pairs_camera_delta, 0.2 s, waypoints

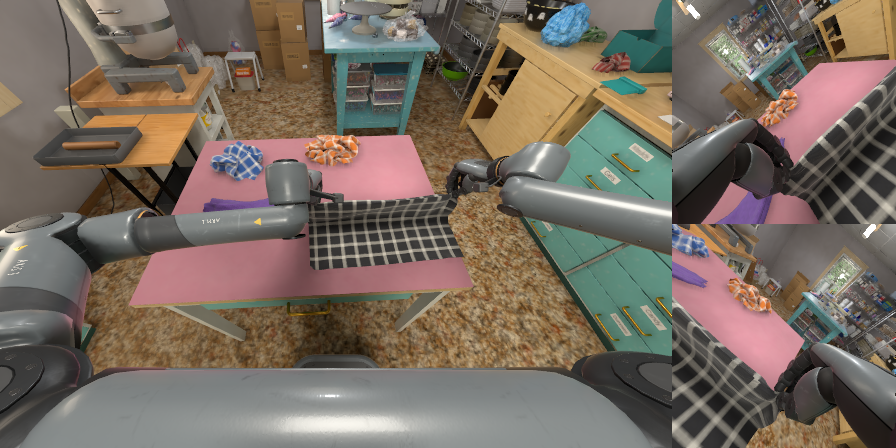R 333 -90 630, 0 52 86, -21 -84 51, 0, tips 15 43 121, 24 56 124, 6 57 124, -13 52 121. L -58 -60 609, 1 52 86, -8 85 -52, 0, tips 15 -47 120, 24 -56 124, 6 -57 124, -13 -52 121. Base. Head 0 54. Camera 701, 0 -58 -81

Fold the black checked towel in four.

R: position x=+3 y=+20 z=-9 rotation rx=+0.0 ry=-2.0 rz=-2.8 thumb thumb_x=+5 thumb_y=+26 thumb_z=-14 index index_x=-1 index_y=-18 index_z=-8 middle middle_x=+0 middle_y=-8 middle_z=-4 ring ring_x=+0 ring_y=+0 ring_z=+0 | L: position x=+3 y=+22 z=-9 rotation rx=+0.0 ry=+2.6 rz=+3.7 thumb thumb_x=+6 thumb_y=-22 thumb_z=-12 index index_x=-1 index_y=+17 index_z=-8 middle middle_x=+0 middle_y=+9 middle_z=-4 ring ring_x=+0 ring_y=+0 ring_z=+0 | base forward=+0 left=+0 turn_left=+0.0
